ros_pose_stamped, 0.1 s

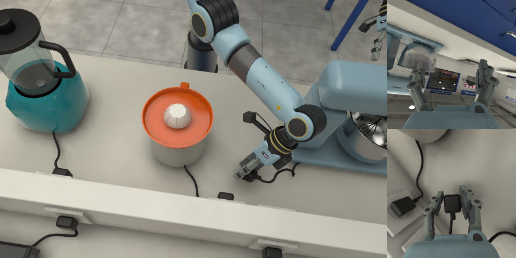R 578 -344 34, -15 -40 -90, -13 92 -38, 36. L 592 257 99, 68 -48 -55, 43 87 -23, 104. Camera 705 -648 739, -38 34 -86, 61 79 5
right_pose: {position: {x: 0.5782, y: -0.3445, z: 0.0342}, orientation: {x: 0.046, y: -0.975, z: 0.201, w: 0.087}}
right_gripper: {position: 0.0359}
left_pose: {position: {x: 0.5921, y: 0.2566, z: 0.0986}, orientation: {x: 0.148, y: 0.867, z: -0.203, w: 0.429}}
left_gripper: {position: 0.1040}

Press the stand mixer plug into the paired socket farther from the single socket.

right_pose: {position: {x: 0.5795, y: -0.3526, z: 0.0349}, orientation: {x: 0.123, y: -0.960, z: 0.234, w: 0.086}}
right_gripper: {position: 0.0271}
left_pose: {position: {x: 0.5921, y: 0.2567, z: 0.0987}, orientation: {x: 0.148, y: 0.867, z: -0.203, w: 0.430}}
